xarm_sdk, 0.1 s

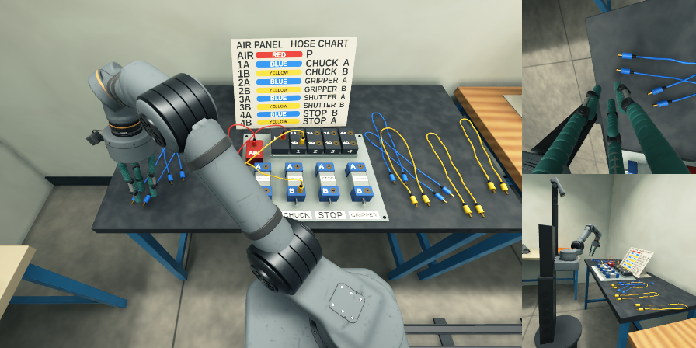R 370 489 93, -24 11 -96, 80 58 -14, 31. Base. Head 0 55. Camera 12 169 689, 57 0 -82, 0 -100 0
arm.set_servo_cartesian([369.6, 489.4, 92.9, -171.9, -13.3, 124.0])
arm.set_gripper_position(209)
base.move(0.0, 0.0, 0.0)
head.move(-0.1, 55.0)

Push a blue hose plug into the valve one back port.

arm.set_servo_cartesian([370.6, 496.4, 69.9, -171.7, -14.0, 121.4])
base.move(0.0, 0.1, 0.0)
